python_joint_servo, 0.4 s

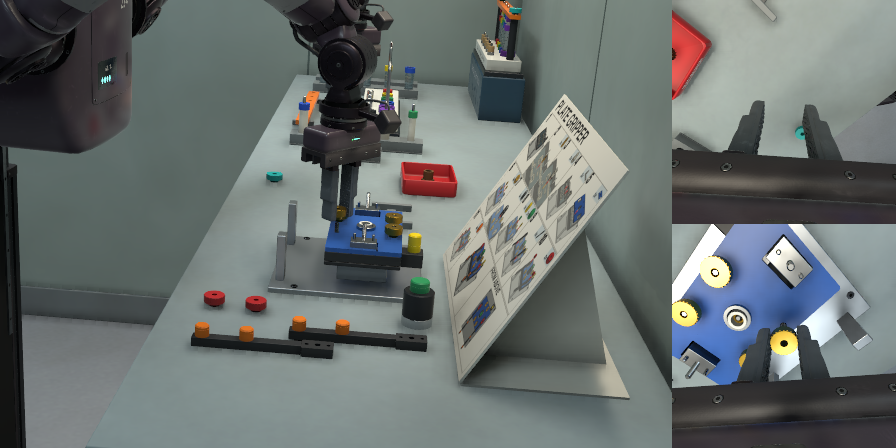R joints 126 16 -127 99 -59 30 -155, 490 -76 100, 0 0 -100, -59 -81 0, 24. L joints 145 54 -133 110 -84 28 88, 441 303 182, 0 0 -100, -74 -67 0, 36. Torso joints 678. Base. Camera 653 -1411 525, -12 94 -32, 99 14 6
right.servo_j([2.197, 0.286, -2.219, 1.724, -1.035, 0.523, -2.703])
right.gripper.move(0.024)
left.servo_j([2.525, 0.944, -2.326, 1.924, -1.470, 0.494, 1.542])
left.gripper.move(0.036)
torso.move(0.678)
base.move(0.000, 0.000, 0.000)

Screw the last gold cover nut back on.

right.servo_j([2.184, 0.285, -2.224, 1.721, -1.028, 0.511, -2.701])
right.gripper.move(0.000)
